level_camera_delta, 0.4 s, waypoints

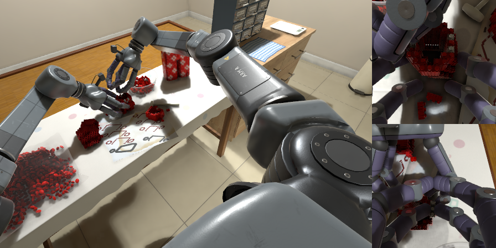R -305 488 649, -53 70 -49, -68 0 73, 0, tips 22 -8 173, 22 7 173, -22 8 174, -22 -14 175. L -298 556 605, 44 79 43, 69 1 -72, 60, tips 22 38 176, 22 -40 176, -22 -25 174, -22 26 174. Camera 1307, 0 75 67, 100 0 0

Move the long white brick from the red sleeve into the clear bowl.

R501494499500500500500t500501499i500497498m500494498r500510496 L500500500500500500485t500495499i500510498m500494501r500506501
